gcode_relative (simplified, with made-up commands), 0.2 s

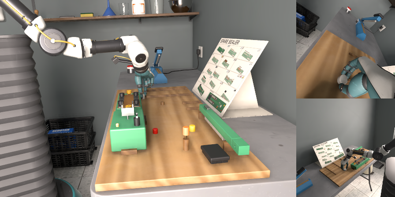R 567 -228 38, 0 0 -100, 60 80 -1, 20, tips 15 29 124, 24 65 125, 6 64 125, -10 40 59, -21 40 53. Base. Camera 121 -1201 315, 42 87 -27, 89 -45 -5

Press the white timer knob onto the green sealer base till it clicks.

G91 G1 X-0.9 Y0.3 Z15.0 A0.1 B0.1 C-1.0 S5.5
M100 (thumb) -0.2 2.5 -0.9
M100 (ring) 0.1 1.0 -1.4
M100 (little) -0.3 1.1 -1.7
